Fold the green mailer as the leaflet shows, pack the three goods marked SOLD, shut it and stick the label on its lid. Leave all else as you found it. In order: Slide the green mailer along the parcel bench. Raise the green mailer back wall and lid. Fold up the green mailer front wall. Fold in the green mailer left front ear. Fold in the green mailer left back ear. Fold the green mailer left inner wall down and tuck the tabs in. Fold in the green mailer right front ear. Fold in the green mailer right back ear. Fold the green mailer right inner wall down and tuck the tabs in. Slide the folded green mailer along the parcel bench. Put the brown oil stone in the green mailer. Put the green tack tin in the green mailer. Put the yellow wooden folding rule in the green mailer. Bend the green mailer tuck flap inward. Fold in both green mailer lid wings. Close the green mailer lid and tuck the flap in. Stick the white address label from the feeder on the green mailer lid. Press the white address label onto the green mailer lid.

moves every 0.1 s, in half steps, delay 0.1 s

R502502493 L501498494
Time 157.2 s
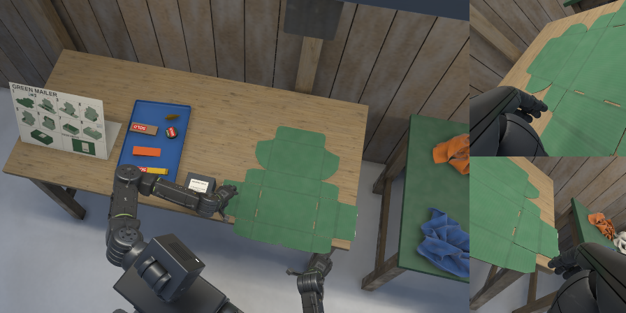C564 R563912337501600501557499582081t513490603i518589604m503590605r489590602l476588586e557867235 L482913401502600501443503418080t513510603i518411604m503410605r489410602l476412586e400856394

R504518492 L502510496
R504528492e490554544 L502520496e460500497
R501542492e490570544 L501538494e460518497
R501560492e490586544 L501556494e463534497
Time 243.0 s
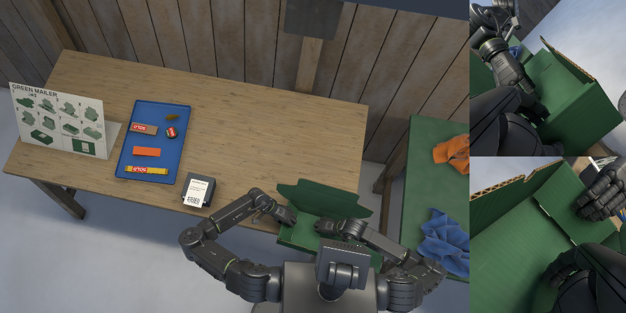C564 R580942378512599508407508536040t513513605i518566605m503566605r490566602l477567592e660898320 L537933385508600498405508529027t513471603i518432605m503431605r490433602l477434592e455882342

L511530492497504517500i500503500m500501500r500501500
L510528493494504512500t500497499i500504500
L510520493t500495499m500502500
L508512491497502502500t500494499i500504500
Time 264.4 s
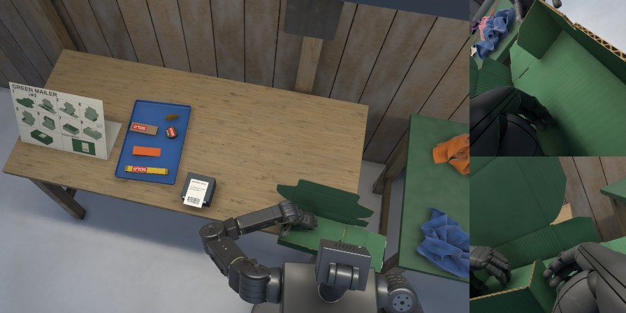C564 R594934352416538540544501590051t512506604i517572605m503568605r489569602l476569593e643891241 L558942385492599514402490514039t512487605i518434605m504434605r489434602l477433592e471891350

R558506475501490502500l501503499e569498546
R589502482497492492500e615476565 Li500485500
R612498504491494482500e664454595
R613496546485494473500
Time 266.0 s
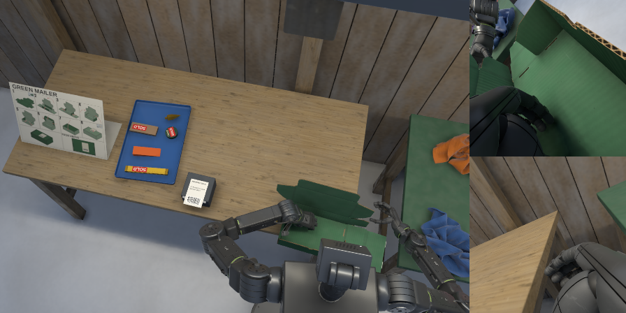C564 R629935399413538532536505593059t512503604i517575605m503575605r489575602l477577591e675888290 L558942385492599514402490514040t512487605i518434605m504434605r489434602l477433592e471891349

R460510432509492498500
R467510418506484501500
R468510422501476502500
R463512436500470503500 L504518495
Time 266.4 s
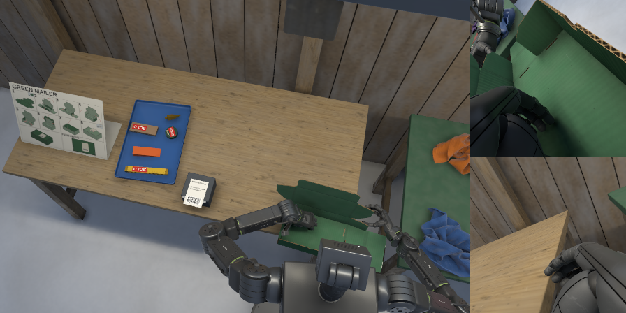C564 R621935394412538530532500595058t512504604i517575605m503575605r489575602l477577591e673890285 L558942385492599514402490514040t512487605i518434606m504434605r489434602l477433592e471891349

R455512446500468503500 Li499487499
R449510458500468503500
R444508467498470501500t500498500
R442508475498474501500t500497500e494514579 Li500488500
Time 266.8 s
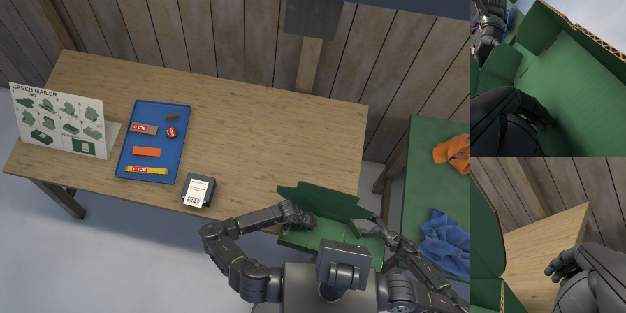C564 R614935386408537515516499599056t512506604i517575605m503575605r489575602l477577591e674888286 L558942385492599514402490514039t512487605i517434606m504434605r489434602l477433592e471891349

R444506481498480501500t501497501 L502518496i500488500
R462504488
R480504493
hold
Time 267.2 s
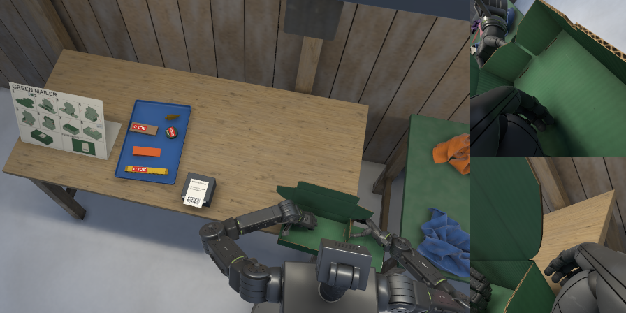C564 R605935383407537503504500600059t512503605i517575605m503575605r489575602l477577591e675889290 L558942385492599514402490514039t512487605i518434606m504434605r489434602l477433592e471891350

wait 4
Rt500500499
R506506495t500501499 Li499489500
hold
hold
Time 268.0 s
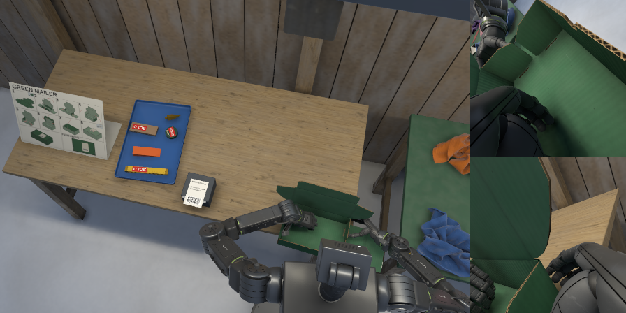C564 R604935383407537503503500600059t513503604i517575605m503575605r489575602l477577591e674889291 L558942385492599514402490514039t512487605i518434605m504434605r489434602l477433592e471891349

Li499489500
Rt501502500
L502520496
R501504494t501505500i500496500m500497500r500497500l500497501
R495500496498502501500t500510500i500490500m500492500r500492500l500492501
R487494502498506501500t500514500i500486500m500488500r500488500l500488500 Li499489500
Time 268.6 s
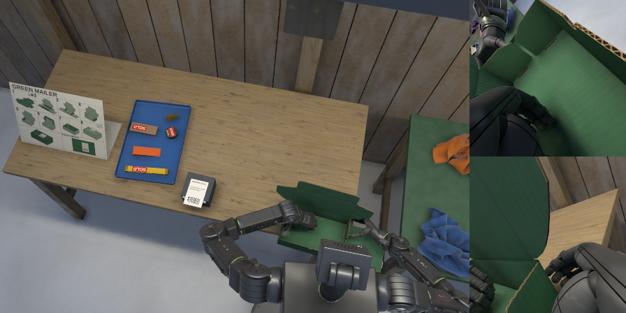C564 R604935383407537503503500600055t513505604i517573605m503573605r489574602l477575592e674889291 L558942385492599514402490514039t512487605i518434605m504434605r489434602l477433592e471891349

R481496501498508501500t500513500i500487500m500488500r500488500l500490500
R477500499501510502500t500511500i500502500m500488500r500488500l500491499 L501518494i499489501
R475502496501510502500t501501500i501500500m500501500r500496500l500496500
R473504497501510502500t502509498i500494499m500499499r500497499
